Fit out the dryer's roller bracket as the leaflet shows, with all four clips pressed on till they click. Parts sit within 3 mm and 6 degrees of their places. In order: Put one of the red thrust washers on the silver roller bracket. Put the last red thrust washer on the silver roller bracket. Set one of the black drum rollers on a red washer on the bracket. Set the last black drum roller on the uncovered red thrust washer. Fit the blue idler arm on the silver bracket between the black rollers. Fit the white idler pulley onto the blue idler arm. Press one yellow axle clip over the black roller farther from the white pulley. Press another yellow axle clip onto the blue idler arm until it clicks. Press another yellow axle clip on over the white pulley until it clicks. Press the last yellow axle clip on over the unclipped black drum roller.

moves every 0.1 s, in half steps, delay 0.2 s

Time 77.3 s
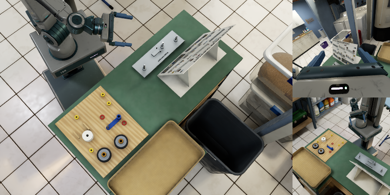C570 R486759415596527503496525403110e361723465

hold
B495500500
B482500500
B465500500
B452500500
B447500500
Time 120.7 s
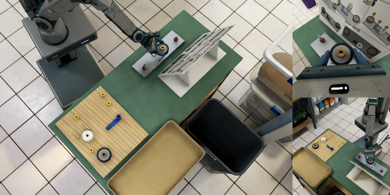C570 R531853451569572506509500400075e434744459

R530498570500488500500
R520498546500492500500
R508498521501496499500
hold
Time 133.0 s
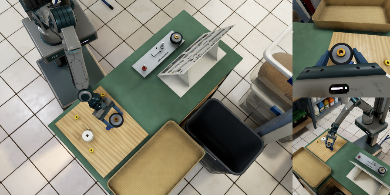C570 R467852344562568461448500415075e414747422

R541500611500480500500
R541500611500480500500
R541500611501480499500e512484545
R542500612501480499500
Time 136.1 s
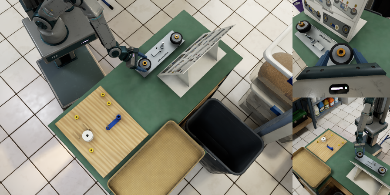C570 R504858425573568497496500400075e427740453

hold
hold
hold
R499508501
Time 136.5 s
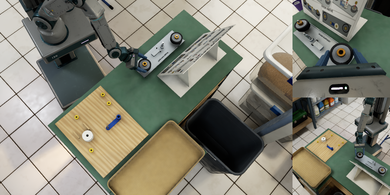C570 R504859425573568497496500400075e428741453

R499518501
R500526500
R500528500
R499522499
R499514499
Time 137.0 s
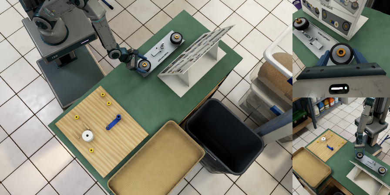C570 R504863426573568498496500400075e431743452

hold
R500502500500500500515
hold
hold
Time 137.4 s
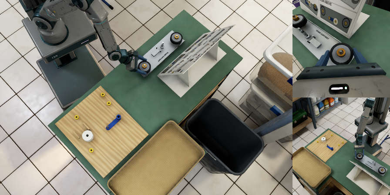C570 R504866425573568498496500400075e433746452

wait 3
R499486499
R497470497
R493448485500504500500
R484436468500506500500
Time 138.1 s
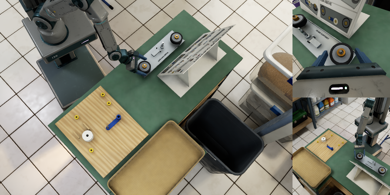C570 R504865425573568498496500400090e433745452

R472446440500514500500
R460468415500524500500
R454490401500528500500
R452496399500528500460
